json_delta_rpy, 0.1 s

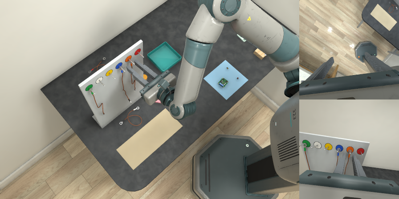R 671 -230 427, 69 -68 -24, -70 -72 0, 27. L 341 396 500, 0 0 -100, 0 -100 0, 128. Base. Camera 587 261 1294, 2 -39 -92, -100 -7 1

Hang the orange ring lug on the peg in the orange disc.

{"right": {"position": {"x": -5.0, "y": 4.5, "z": 2.0}}}
